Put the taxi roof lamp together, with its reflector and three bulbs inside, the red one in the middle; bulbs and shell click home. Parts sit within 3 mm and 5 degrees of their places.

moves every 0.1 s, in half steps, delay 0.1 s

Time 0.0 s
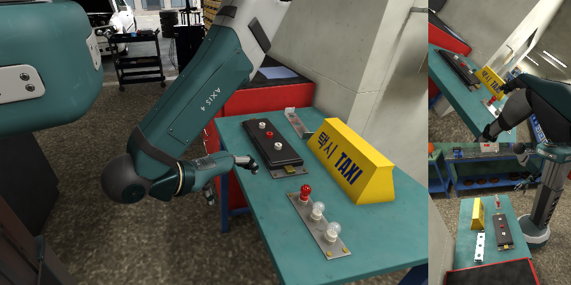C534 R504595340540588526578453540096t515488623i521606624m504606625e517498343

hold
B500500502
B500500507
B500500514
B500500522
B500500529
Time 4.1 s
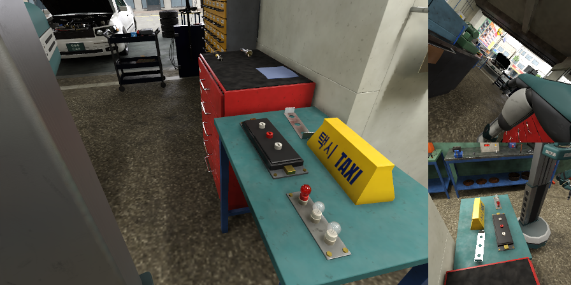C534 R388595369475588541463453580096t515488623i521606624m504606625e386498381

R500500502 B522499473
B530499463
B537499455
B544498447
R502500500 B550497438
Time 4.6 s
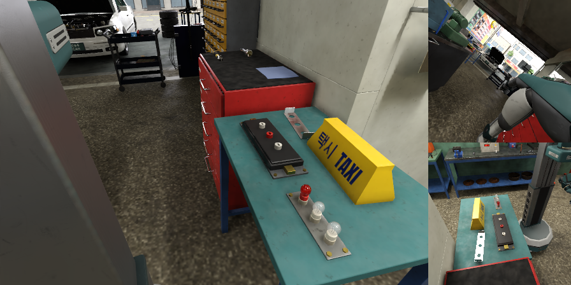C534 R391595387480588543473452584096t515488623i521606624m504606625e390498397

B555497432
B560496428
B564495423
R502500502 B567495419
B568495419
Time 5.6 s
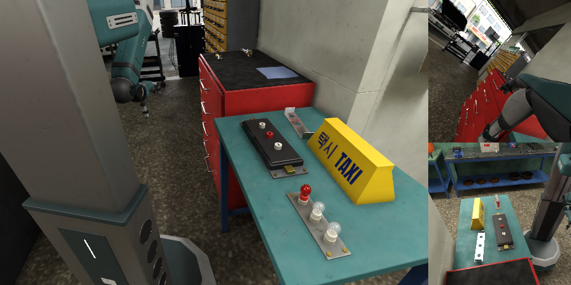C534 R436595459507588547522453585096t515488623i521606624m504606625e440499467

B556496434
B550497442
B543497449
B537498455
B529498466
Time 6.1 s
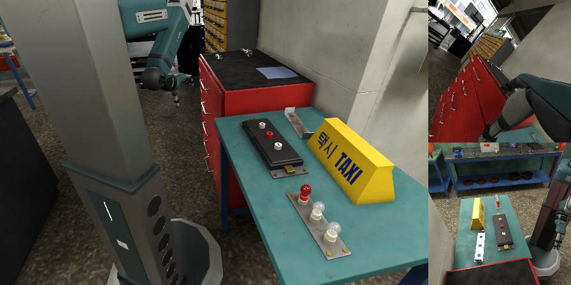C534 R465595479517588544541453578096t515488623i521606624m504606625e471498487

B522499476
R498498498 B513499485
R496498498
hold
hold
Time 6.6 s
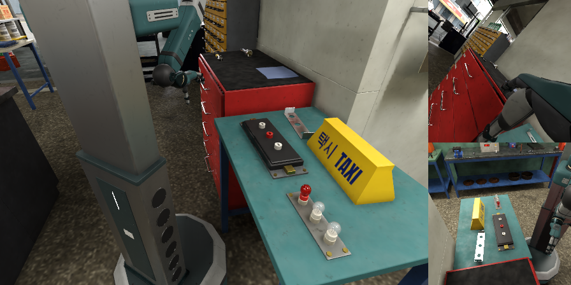C534 R473595484520588543545453576096t515488623i521606624m504606625e483498492

hold
hold
hold
R500500500
hold
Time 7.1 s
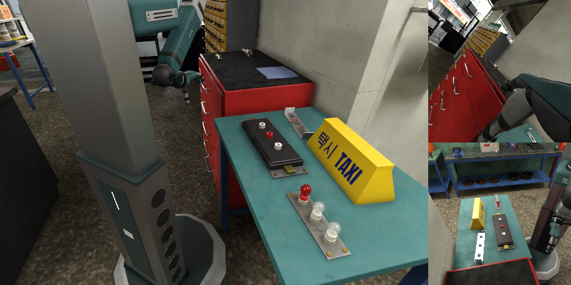C534 R473595483520588543546453575096t515488623i521606624m504606625e483499492

hold
hold
Rt500501500i500499500m500499500
R506500502500500498500t500512501i500488501m500488500
R516500506500502494500t500511501i500487501
R538502515500504486500t500514501i500487501m500488500
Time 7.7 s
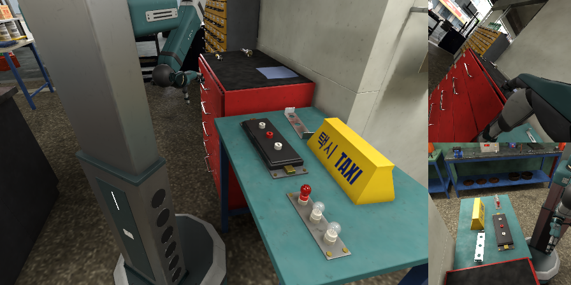C534 R474595483521588543546452575096t515491624i521602625m504603625e483498492

R558504521500504478500t500513500i500488500m500488500
R581504530497506468500t500512500i500489500m500488500
R601504534495508460500t500510500i500491500m500488500
R613502535491508456500t500511500i500495500m500497500
R619498531487508454500t500503500m500496500
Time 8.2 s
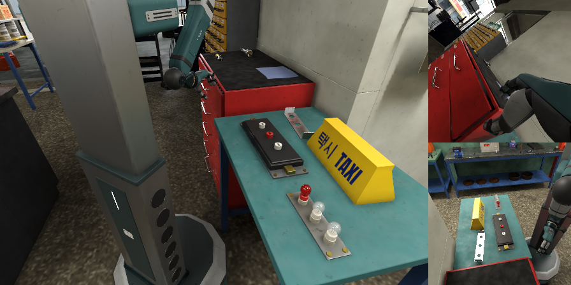C534 R492595490542581540537444574057t515511624i521582626m504583625e492495487

R623492527483508452500t501510499i500492499m500495499
R624488521479508454500t502522495i500483497m500489498
R622480511473508457500t500498500i500501500m500499500
R622470503467510463500m500503501
R618460491465512475500
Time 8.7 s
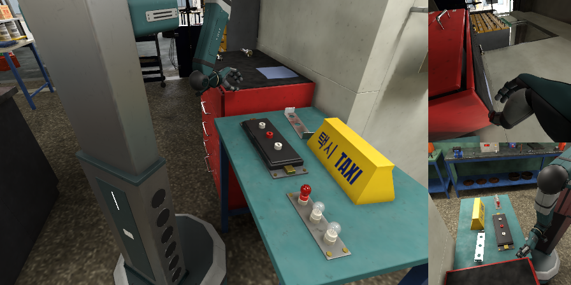C534 R525592496575562524518446582028t516529622i521569624m504574624e504489478

R616450481464512491500
R615438477468516515500
R613432479473518535500t500499500
R610432490483522554500
R610436502487526566500
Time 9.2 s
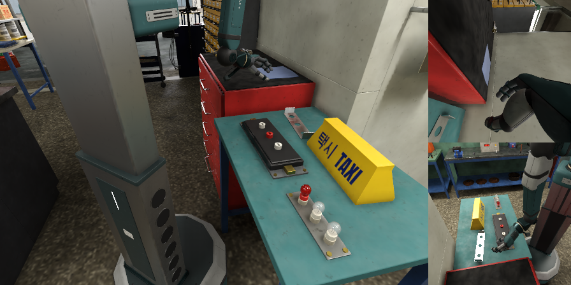C534 R556579491575565497528472592049t515515624i521579625m504579625e512461466

R606440514479520564500
R598442520469508557500
R572448512459488539500
R546452499455468523500
R520462486462460509500
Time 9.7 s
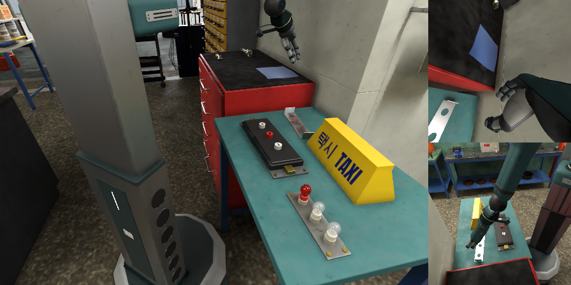C534 R580564493536589471542512590049t515515624i521579625m504579625e509440456

R502472478470462501500
R494484480480472500500
R496494488490484500500
R500498494496494500500
R500500498
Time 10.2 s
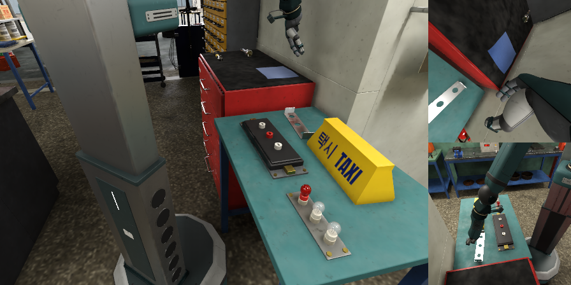C534 R583558489543581461516536592049t515515624i521579625m504579625e508437455

R500500500500500500500
hold
hold
R500504500
R500514500e500514500
R500526500e498526500
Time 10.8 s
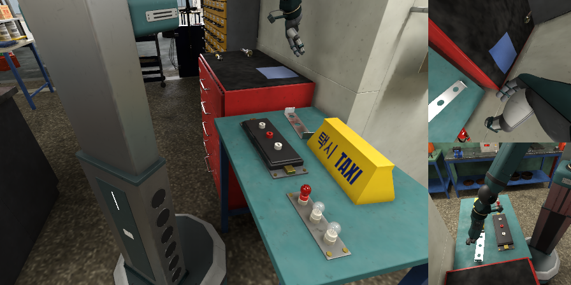C534 R583558489543581461515536592049t515515624i521579625m504579625e508437455

R498536500e498538500
R500544500e500544500
R500554500e504550502
R500550500e504546502
R500542500e502542500
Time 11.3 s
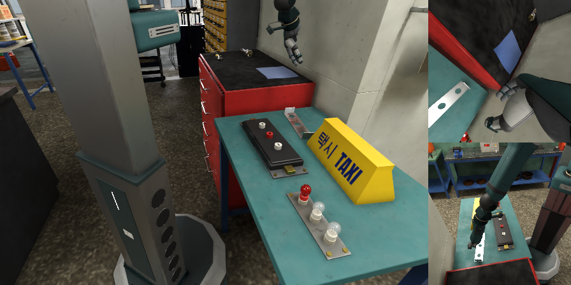C534 R583568489543581461515536592049t515515624i521579625m504579625e508447455

R500540500e500540500
R498540500e500540500
R500538500e498538500
R500540500e500540500
R500540500e500540500
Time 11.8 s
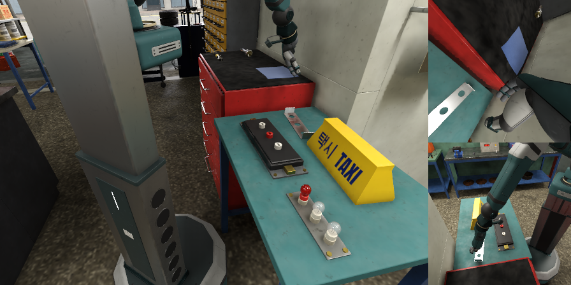C534 R583579489543581461515536592049t515515624i521579625m504579625e508458455

R500538500e500538500
R500538500e498538500
R500538500e498540500
R500544500e500544500
R500544500e500544500
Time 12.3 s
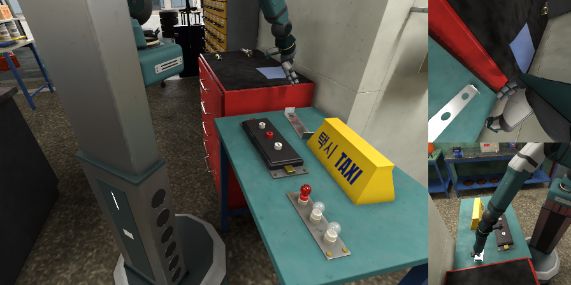C534 R583590489543581461515536592049t515515624i521579625m504579625e508468455

R500542500e500542500
R500540500e500540500
R500538500e500538500
R500540500e500538500
R500538500e500538500
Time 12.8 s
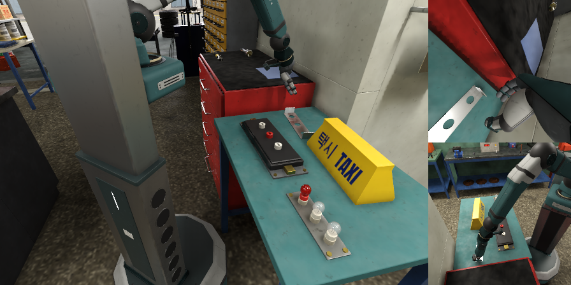C534 R583601489543581461515536592049t515515624i521579625m504579625e508479455

R500530500e496532498
R500518500e494524498
R500508500
R500502500
hold
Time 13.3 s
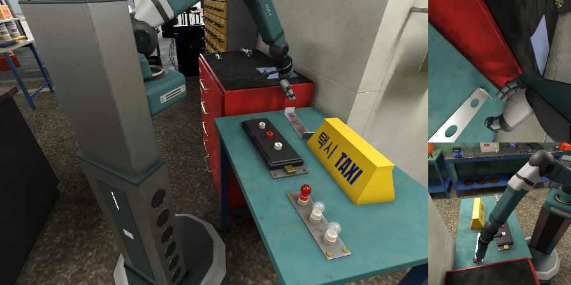C534 R583607489544581461515536592049t515515624i521579625m504579625e508486454

hold
hold
R496512502
R494526502
R494540504
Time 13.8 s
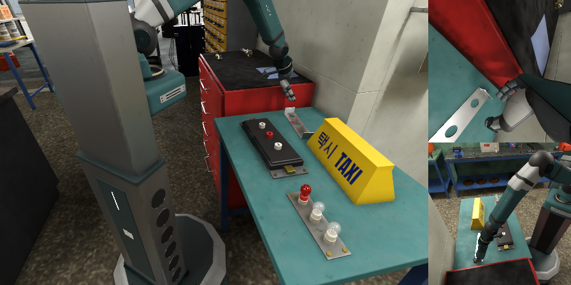C534 R582608489543581461515536592049t515515624i521579625m504579625e508487455

R496546502498500504500
R498542498496502510500
R500534490492502514500
R504522482490504522500
R509510476485504526500
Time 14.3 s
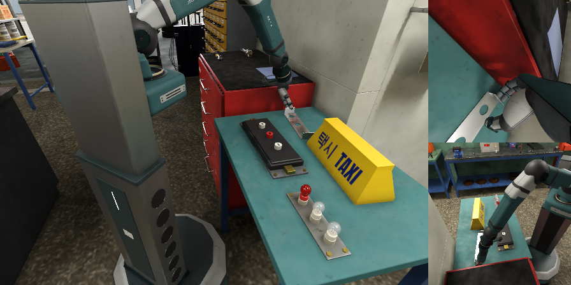C534 R581619488538582458513540591049t515515624i521579625m504579625e511495457

R509504476487504524500
R506502480490504520500
R502500488
hold
hold
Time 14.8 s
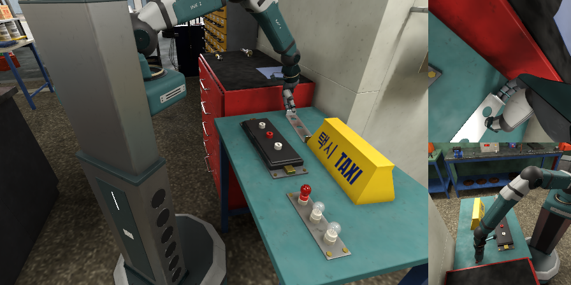C534 R582620483521583449508550586049t515515624i521579625m504579625e515501455

hold
R502500508498500504500t500506500i500494500m500494500
R504500516496500508500t500512500i500488500m500488500
R504502516494502512500t500512500i500488500m500488500
R504504512492502516500t500511500
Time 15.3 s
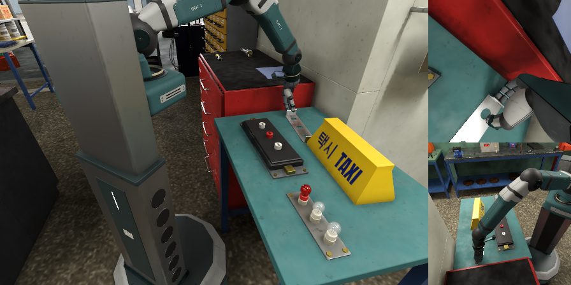C534 R583620485518583448506552585034t515522624i521571626m504571626e515503456

R506504508492502518500t500503500i500494500m500494500
R506506508492500516500t500503500
R506506506492500514500t500503499i500497499m500498499
R504506506494500514500t501510497i500493498m500496498
R502508506496500510500t500501500i501500500m500499500
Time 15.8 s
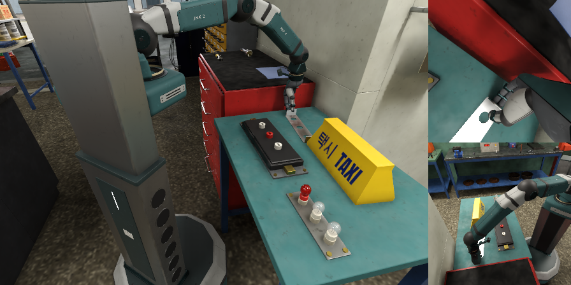C534 R583621487506581441499559581018t516530624i521563625m504563625e517514458

R500510506498500506500i500502501m500500501
R500508502
Rm500501500
R500500500500500500500
hold
Rt500505500i500494500m500495500
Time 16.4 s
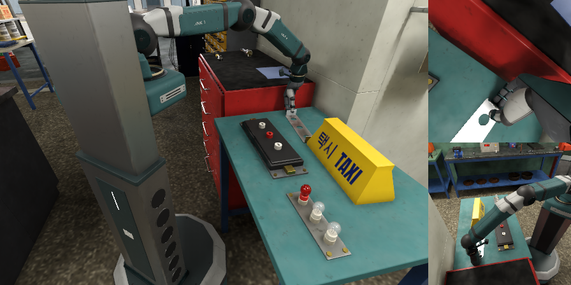C534 R583623487503580440496560580018t515531624i521563626m504563625e518521459

R500502500
Ri500494500m500495500
R500504500t500504500i500494500m500495500
Rt500504500i500494500m500495500
Rt499500500i500498499m500499500
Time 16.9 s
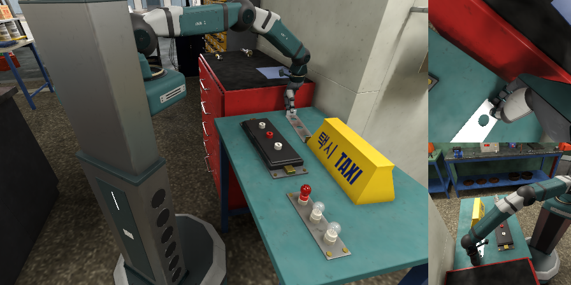C534 R583623488503580440496560580007t515535625i521556626m504557626e518522459

Rt500505498i500497498m500500499
Rt501510496i500495497m500499498
Rt501512496i499494498m500498498
Rm500497499
Rt501510497
hold
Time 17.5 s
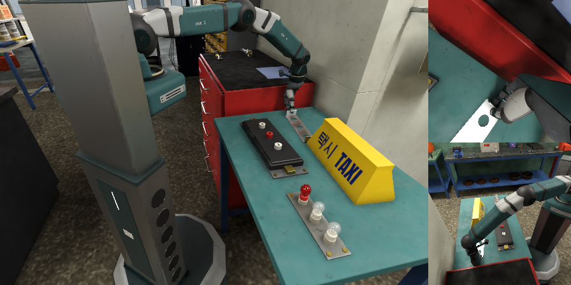C534 R583623487503580440496560580005t515536624i521555625m504557625e518522459

R500496500
R500492500
R500480500
R500468500
R500456500
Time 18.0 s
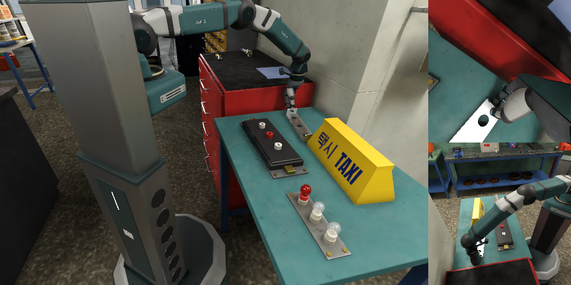C534 R584621487503580440497560580005t515536624i521555625m504556625e518520459

R498450500
R498454500
R500462500
R500474500
R500484500
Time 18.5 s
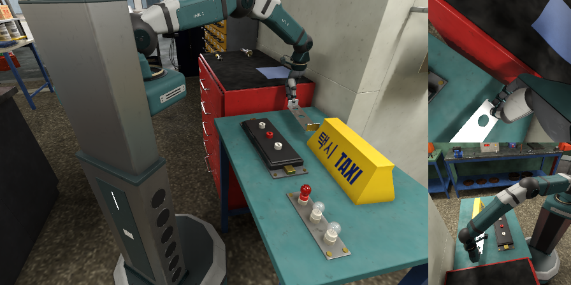C534 R583610487503580440497560580004t515536624i521555626m504556625e517511458

R500494500
R500498500
hold
hold
R494498498
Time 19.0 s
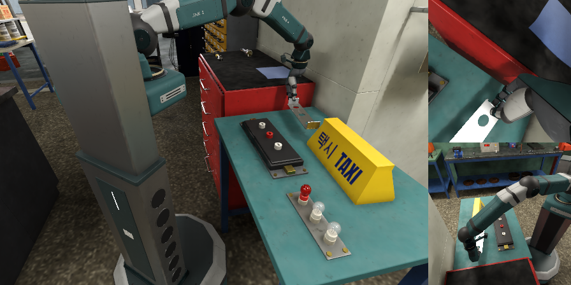C534 R583608487503580440497560580004t515536624i521555626m504556625e516510458

R486496496498498500500
R472492491498496500500
R456488487500494500500
R438484481500492500500
R427482474498490500500
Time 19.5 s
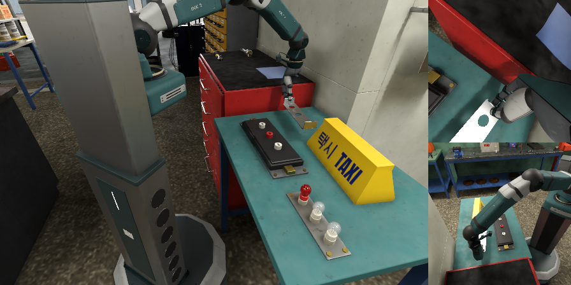C534 R577607485505580440494560580004t515536624i521555626m504556625e514502458

R423482468498490502500
R423486462498490502500
R427490458498492500500
R431492454500492500500
R437496453498492500500
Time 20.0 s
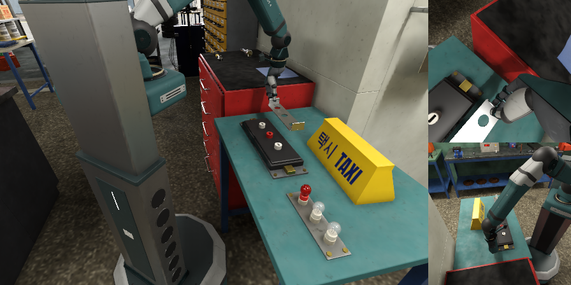C534 R557603476510580441487560579004t515536624i521555626m504556625e505483454

R441500449498494502500
R447502447498496502500
R453504447
R461506451
R471506459
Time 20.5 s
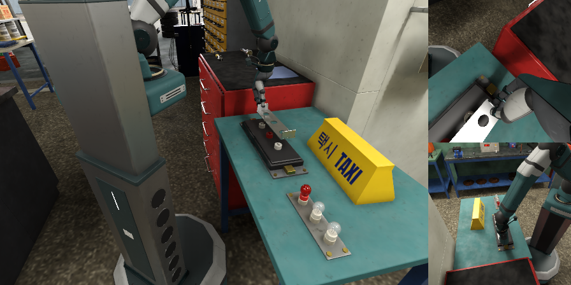C534 R543604462513580441483560578004t515536624i521555626m504556625e500473449

R481504472
R488502484
R496502494
hold
R500500500
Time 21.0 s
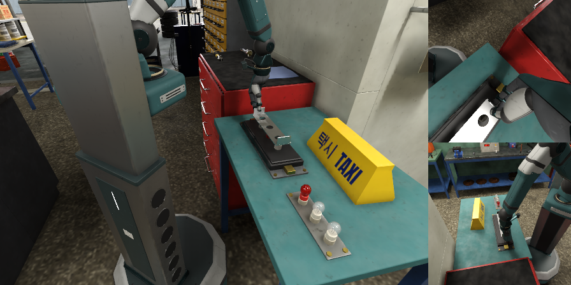C534 R539605457512580441483560578004t515536624i521555626m504556625e499471446

hold
hold
R500504500
R502508502500498500500
R502512502
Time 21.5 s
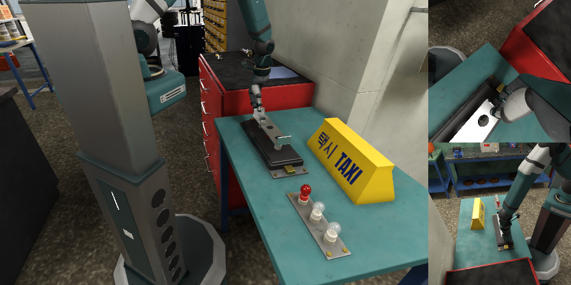C534 R539606457512580441483560578004t515536624i521555626m504556625e499471446

R500514500
R500514500
R500514500
R500512500
R500510500
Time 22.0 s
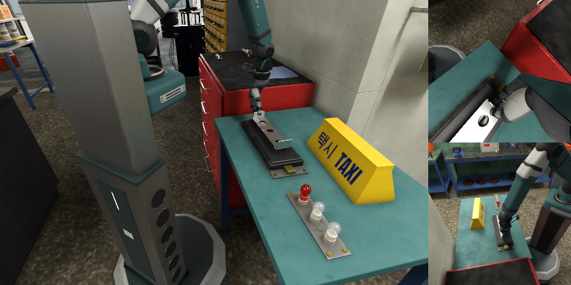C534 R540609457513580441482560578004t515536624i521555626m504556625e501473447

R500506500t500509497
R500504498
hold
R500502498
R500502500
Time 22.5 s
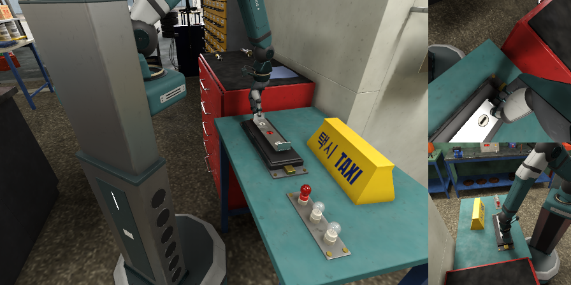C534 R540611457513580441483560578004t515536624i521555626m504556625e502475447

R500504500
R500506500
R500506500
R500508502
R500510502
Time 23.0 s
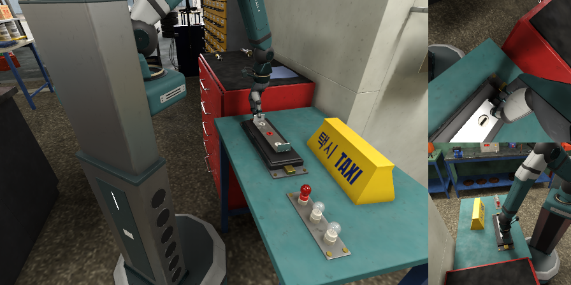C534 R540612457513580441483560578004t515536624i521555626m504556625e503475447

hold
hold
hold
R498502498t500507498i500496499
Rt500502500i500499500m500499500
R500498500t500499500i500501500m500501500
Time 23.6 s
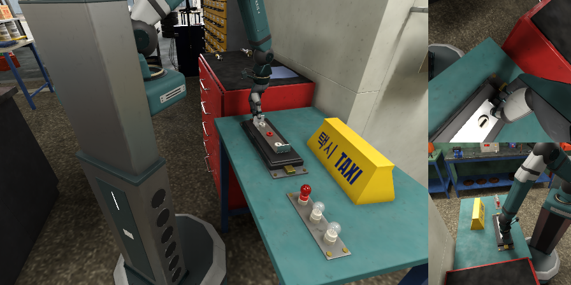C534 R540614457513580441483560578004t515536624i521555626m504556625e504476448

R500492502t500497500i500503500m500503500
R500486502t500495500i500505500m500506500
R500480500t500483500i500519499m500517500
R500466498t500484500i500519499m500517500
R500452494500504500500m500513500
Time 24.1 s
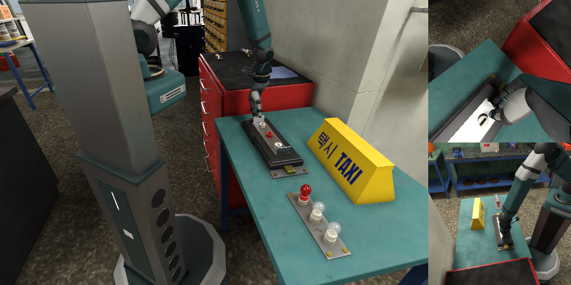C534 R540611457513580441483560578019t515529625i521563626m504563625e502475447

R505446476500512500500i500506500m500506500
R511448452500520500500
R520460420500534500500
R524474393500548500500
R529488373500556500500
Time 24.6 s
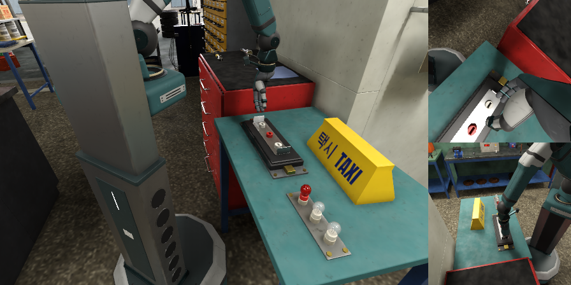C534 R541599447505580440495560580045t515517624i521577625m504577625e497466439

R531496365500560500500
R531500361500560502500
R531500361500560500500
R533500359500558500500
R531500359500558500500
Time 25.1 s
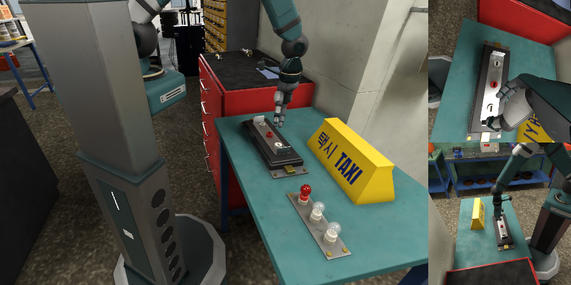C534 R548597412473580446536560571045t515517624i521577625m504577625e502467418

R531500359500556500500
R531502359500554498500
R531502357500552498500
R529502359500550500500
R527504361500548500500
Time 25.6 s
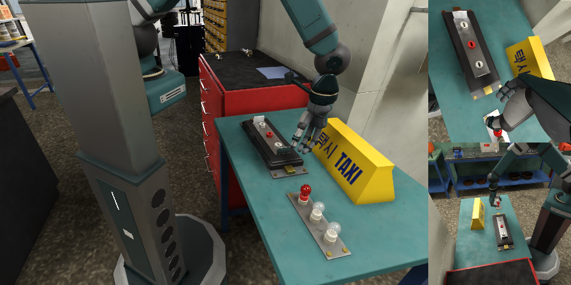C534 R555597376450580466566560545045t515517624i521577625m504577625e505475398

R527510369500544498500
R520522390498536498500
R514538414498526498500
R507552448500516498500
R503558474
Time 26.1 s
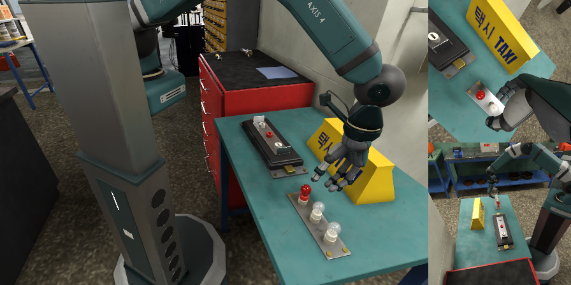C534 R560601345441580486577560519045t515517624i521577625m504577625e508490380

R498552492500502498500
R494544498
R494530500
R496520500500500500500
hold
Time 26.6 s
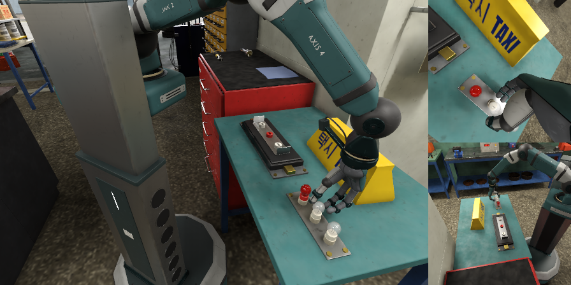C534 R560614342441580488578560516045t515517624i521577625m504577625e510498377

R500502500
hold
hold
R498500500t500512500i500488500m500488500
Rt500513500
R498500500t500512500i500488500m500488500
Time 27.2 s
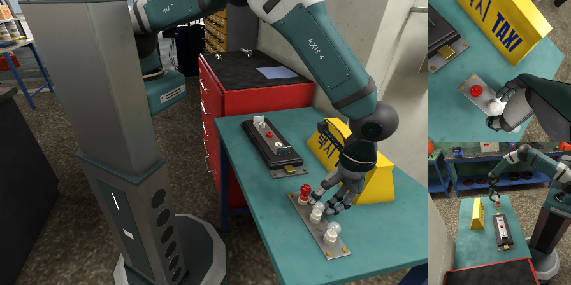C534 R559615342441580488578560516041t515519624i521575625m504574625e511499376

Rt501501500i500498500m500499500
Rt501505498i500497499m500498499
Rt501512496i500493498m500497498
Rt500511497i500494498
R500498500t500510498i500493498m501495499
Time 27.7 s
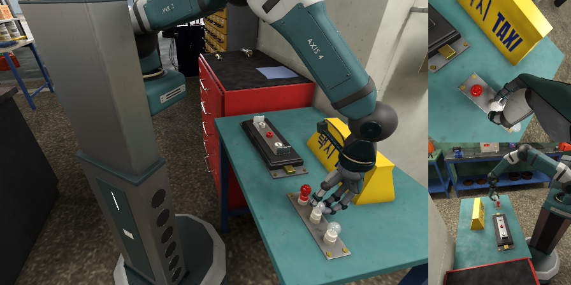C534 R559615342441580488578560516022t516529624i521565625m504566625e511499376

R500492500
R500484500
R500468500m500495498
R498452504500502500500
R496436514
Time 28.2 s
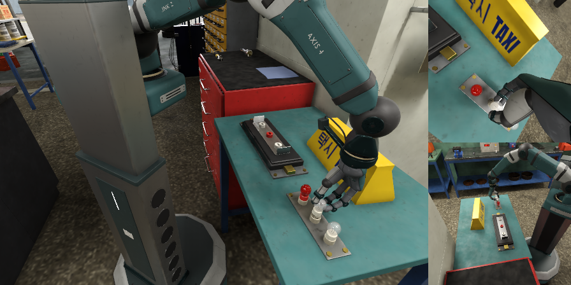C534 R559611342441580488578560516021t515529624i521564625m504566626e510496377

R495432530500502500500
R491440558500504500500
R488456586500506500500
R483476612500506500500t501512497i499493498
R481490630500506502500t501513496i499492498m500494498
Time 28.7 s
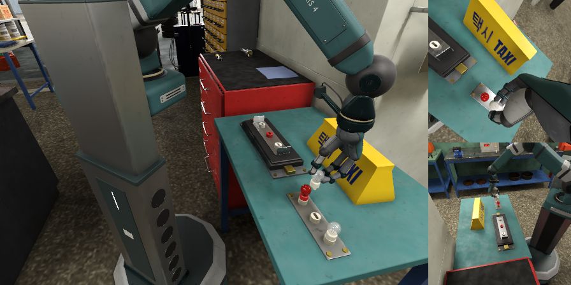C534 R557596353441580490579560513021t515529624i521564625m504565625e505481385

R479498636t501515496i499491498
R479500638500504502500
R479502638i500491497
R479502638m501493497
R479502638500498500500
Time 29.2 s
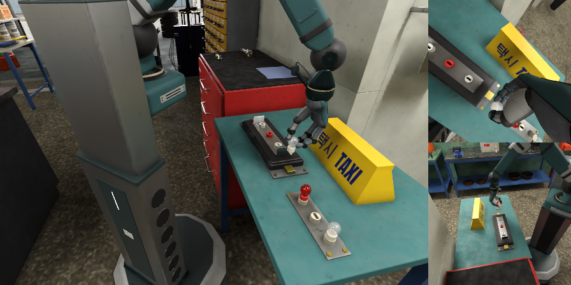C534 R552595389441580492579560511020t515530624i521564625m504565625e503471402

R479500638
R479500638500496500500
R481502638500496500500
R481506632500496500500
R483510620500496500500
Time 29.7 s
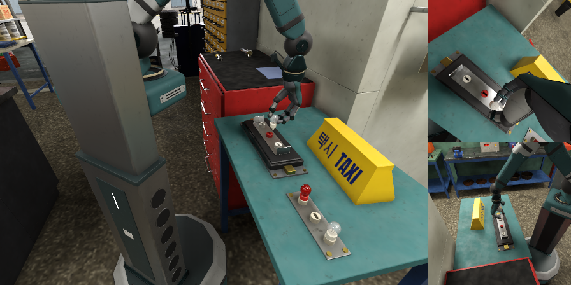C534 R546595425441580490579560513020t515529624i521563625m504565625e501466421

R488518594500496500500
R493524566
R497524536500498500500
R500518516
R500510504t500509498i499495499m500495499
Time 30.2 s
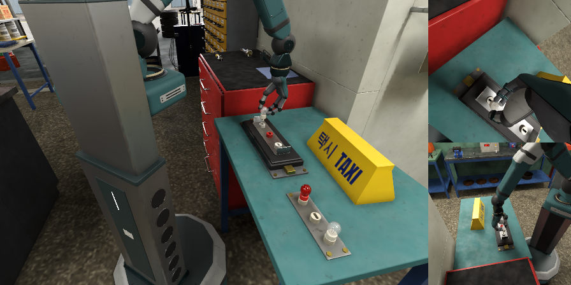C534 R543600447441580488578560515020t515529624i521563625m504565625e502469433

R500504500
Rm500495498
Rt500510497
hold
R502504500
